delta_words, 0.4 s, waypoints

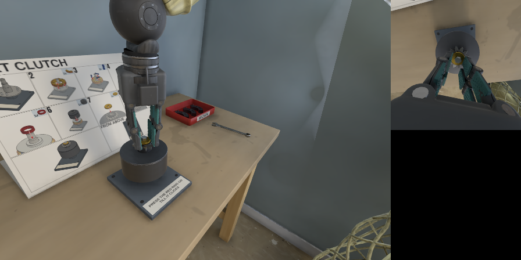R -92 227 347, 0 100 1, 88 0 47, 25. Camera 375, 5 50 86, 100 -10 0

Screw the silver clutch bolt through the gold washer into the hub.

R right 5 away 5 ccw 31 close 16
